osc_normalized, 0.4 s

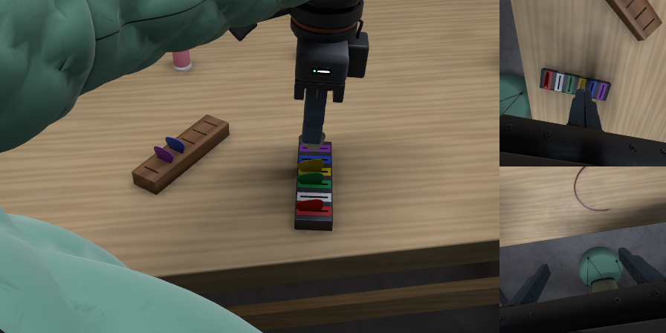R 638 71 217, 0 0 -100, 0 -100 0, 110. L 776 368 72, 2 5 -100, 96 -28 1, 0. Camera 250 528 463, 77 -13 -63, -19 -98 -3

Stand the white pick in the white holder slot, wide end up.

[-0.002, -0.002, 0.002, 0.000, 0.000, 0.000, -1.00, -0.244, 0.061, -0.077, 0.094, -0.027, -0.002, 1.00]
